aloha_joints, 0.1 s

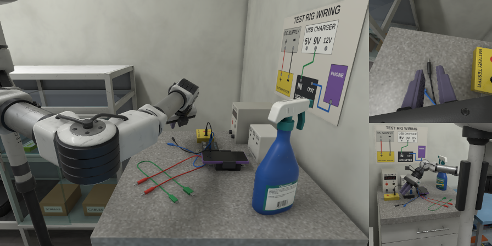R joints 31 80 -86 105 -71 61 -51, 655 326 85, -21 66 -72, 90 42 12, 20. Torso joints 663. Base. Camera 737 -463 373, -6 94 -34, 100 6 0
[0.546, 1.395, -1.506, 1.826, -1.245, 1.057, -0.888, 0.18, 0.663, 0.000, 0.000, 0.000]

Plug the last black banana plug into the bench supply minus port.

[0.542, 1.327, -1.535, 1.775, -1.192, 1.066, -0.888, 0.18, 0.664, 0.000, 0.000, 0.000]
